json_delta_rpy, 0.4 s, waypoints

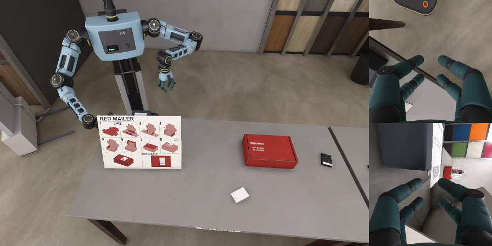R 550 -43 79, 18 93 -31, 6 31 95, 23, tips 19 -20 131, 19 20 131, -19 20 131, -19 -20 131. L 350 239 151, 0 0 -100, -30 95 0, 22, tips 19 19 131, 19 -18 131, -19 -19 131, -19 19 131. Base. Camera 1377 77 986, -63 17 -75, 27 96 -1

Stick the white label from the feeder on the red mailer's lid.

{"right": {"position": {"x": 3.0, "y": 17.9, "z": 0.0}, "rotation": {"roll": -0.2, "pitch": 0.0, "yaw": -0.1}, "thumb": {"thumb_x": 0.0, "thumb_y": -0.1, "thumb_z": 0.0}, "index": {"index_x": 0.0, "index_y": 1.1, "index_z": 0.0}, "middle": {"middle_x": 0.0, "middle_y": 0.9, "middle_z": 0.0}, "ring": {"ring_x": 0.0, "ring_y": -0.3, "ring_z": 0.1}}, "left": {"position": {"x": -0.4, "y": 0.3, "z": 0.0}, "grip": 0.20, "thumb": {"thumb_x": 0.0, "thumb_y": -0.1, "thumb_z": 0.2}, "index": {"index_x": 0.0, "index_y": -0.4, "index_z": 0.1}, "middle": {"middle_x": 0.0, "middle_y": 0.1, "middle_z": 0.2}, "ring": {"ring_x": 0.0, "ring_y": 1.1, "ring_z": 0.1}}, "base": {"forward": 0.0, "left": 0.1, "turn_left": 0.0}}
